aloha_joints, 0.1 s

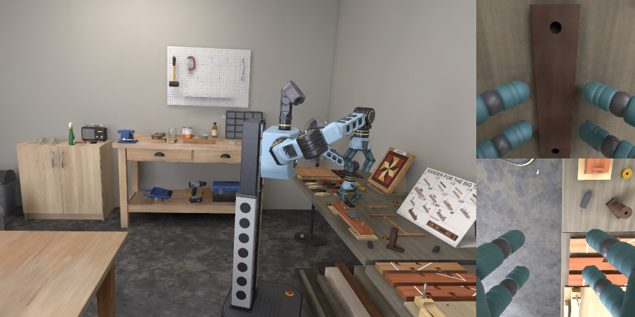R joints 124 63 -95 114 -65 106 -144, 390 -248 348, 0 0 -100, 95 30 0, 50, tips 19 -33 131, 19 33 131, -19 33 131, -19 -33 131. L joints 62 69 -85 104 75 -72 54, 428 337 8, 0 0 -100, -95 -30 0, 37, tips 19 27 111, 19 -26 111, -19 -27 111, -19 27 111. Torso joints 679. Base. Camera 215 -1669 660, -23 95 -21, 97 24 4
[1.075, 1.212, -1.478, 1.810, 1.304, -1.256, 0.938, 0.33, 0.019, 0.027, 0.111, 0.019, -0.026, 0.111, -0.019, -0.027, 0.111, -0.019, 0.027, 0.111, 2.170, 1.092, -1.660, 1.982, -1.136, 1.858, -2.510, 0.45, 0.019, -0.033, 0.131, 0.019, 0.033, 0.131, -0.019, 0.033, 0.131, -0.019, -0.033, 0.131, 0.679, 0.000, 0.000, 0.000]

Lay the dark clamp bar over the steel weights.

[1.068, 1.204, -1.493, 1.797, 1.293, -1.233, 0.939, 0.33, 0.019, 0.027, 0.111, 0.019, -0.027, 0.111, -0.019, -0.027, 0.111, -0.019, 0.027, 0.111, 2.170, 1.092, -1.660, 1.981, -1.135, 1.859, -2.510, 0.45, 0.019, -0.033, 0.131, 0.019, 0.033, 0.131, -0.019, 0.033, 0.131, -0.019, -0.033, 0.131, 0.679, 0.000, 0.000, 0.000]
